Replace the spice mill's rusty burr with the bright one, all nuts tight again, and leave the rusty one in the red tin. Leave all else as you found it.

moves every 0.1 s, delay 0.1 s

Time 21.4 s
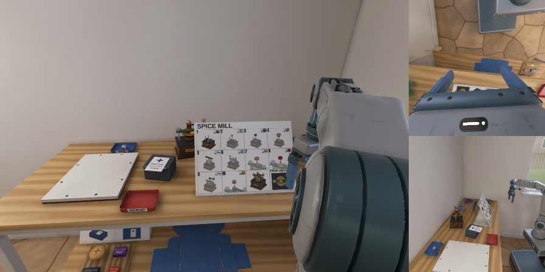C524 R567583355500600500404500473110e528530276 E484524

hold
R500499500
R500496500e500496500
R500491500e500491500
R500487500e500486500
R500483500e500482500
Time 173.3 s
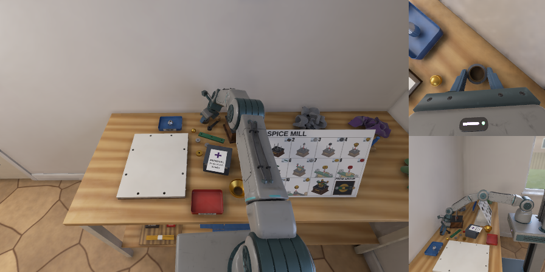C549 R497699453468590530568500573046e529603359 E497549

R500501500
hold
hold
R500501500500500500518
hold
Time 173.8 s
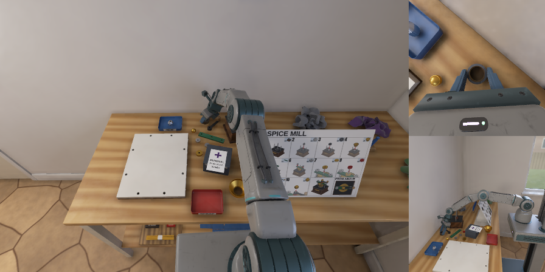C549 R497699453468590530568500573046e529603360 E497549

hold
hold
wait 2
R500490500
R501478499500501500500
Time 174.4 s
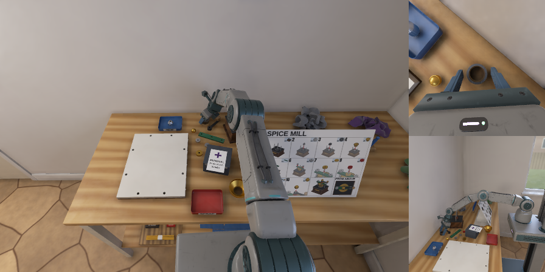C549 R497699453468590530568500573064e529603359 E497549

R507459497500506500500
R516447494500511500497
R527442489500514500500
R536446485499515500495
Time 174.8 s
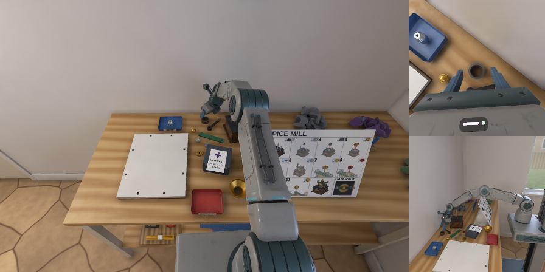C549 R500685452470590533574500568061e530589356 E497549

R542451482499515500500
R545455481499515500495
R548458479499515500500e515457473
R550460478499515500497
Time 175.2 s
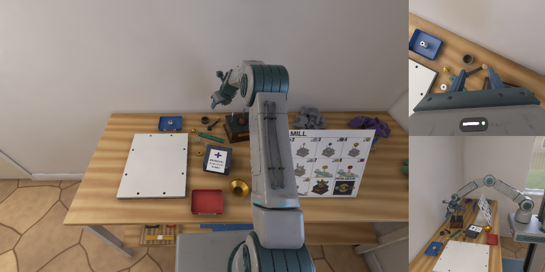C549 R516665446478590538586500550051e534567347 E497549

R552463478499515500500
R552468478500514500500
R546487481500513499500
R536504485499511500500
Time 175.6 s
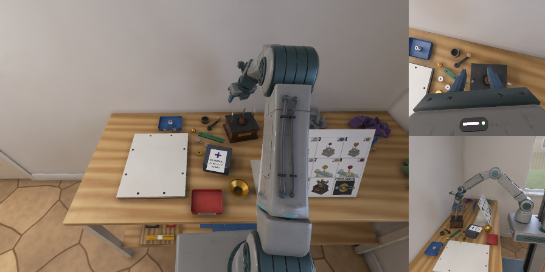C549 R537649437486590542595500531048e539552336 E497549

R520511491499507500500
R508505497
hold
hold
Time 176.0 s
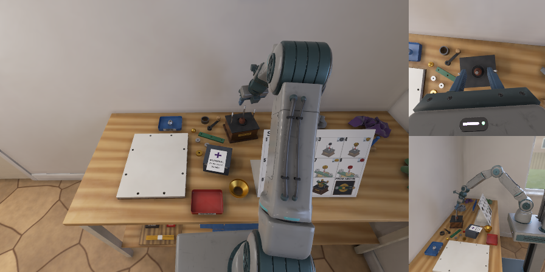C549 R546651433490590543598500521048e541550334 E497549

hold
hold
R499515500
R499531500
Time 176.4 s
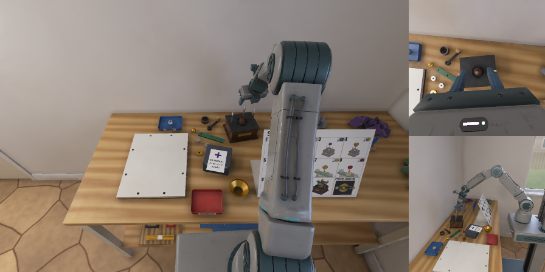C549 R547651433491590543598500521048e541550334 E497549

R500543500
R500542501
R501542500
R500540500
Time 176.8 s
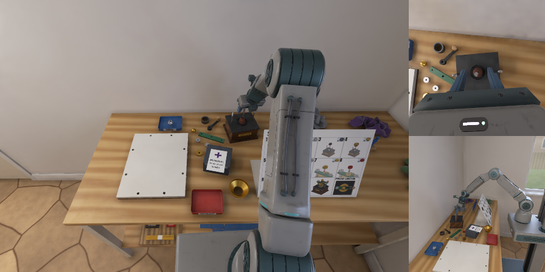C549 R546665433491590542598500521048e543557339 E497549

R500532500
R500520500
R500509500
Re504502501
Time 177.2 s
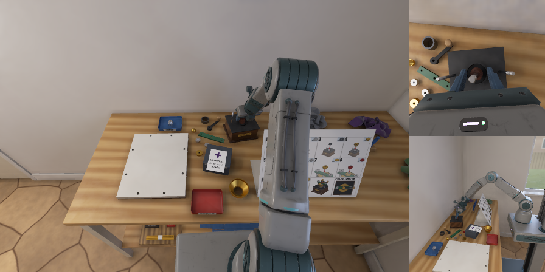C549 R546678433491590543598500521048e546564344 E497549

hold
hold
hold
R500500500500500500460
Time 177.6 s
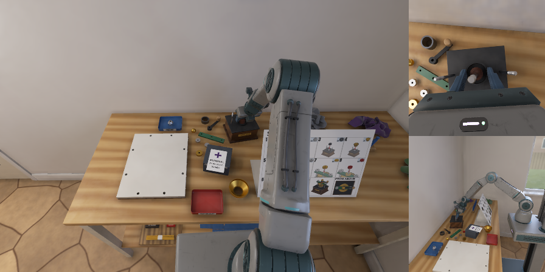C549 R546679433490590543598500521048e547564344 E497549

R500499500500500500460
R500500500500500500470
hold
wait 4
R500486500
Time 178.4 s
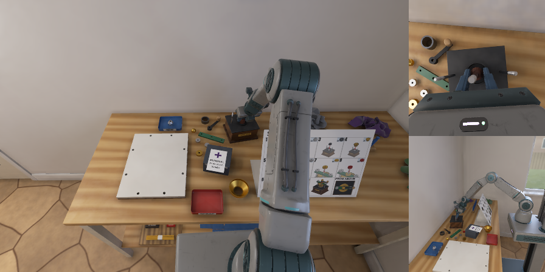C549 R546679433490590543598500521030e547565344 E497549

R500472499
R500461499
R500462499
R501462500
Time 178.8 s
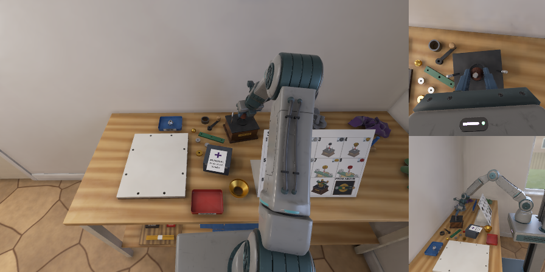C549 R546668433490590543598500521030e545559341 E497549

R500462500
R500461499
R499462497500498500500
R493458487500487499500e508478477
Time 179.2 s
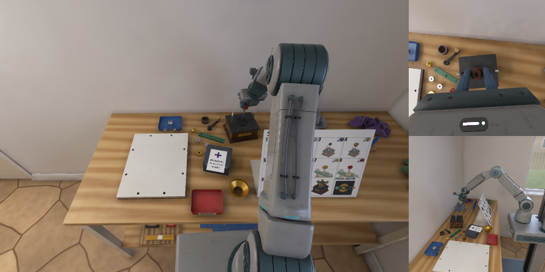C549 R546653433490590543598500521030e542552335 E497549

R485457472500476499500
R477468454500468500500
R469485441500465501500
R465500434499464501500
